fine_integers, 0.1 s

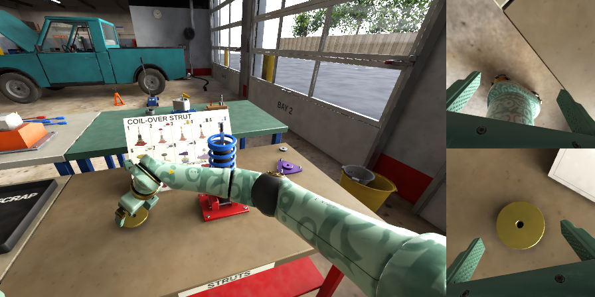R 711 -41 66, 46 25 -85, 50 -86 2, 110. L 501 239 138, 0 0 -100, 35 -94 0, 110. Base. Head -33 30. Camera 219 -49 515, 73 -47 -50, -54 -84 0
71100,-4094,6579,-28063,-7640,-7966,10976,50148,23876,13803,30880,5574,40,11000,0,0,0,-5676,5176

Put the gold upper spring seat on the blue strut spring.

71402,-3889,6302,-28063,-7639,-7967,10976,50140,23878,13810,30881,5575,43,11000,3,0,0,-5673,5177
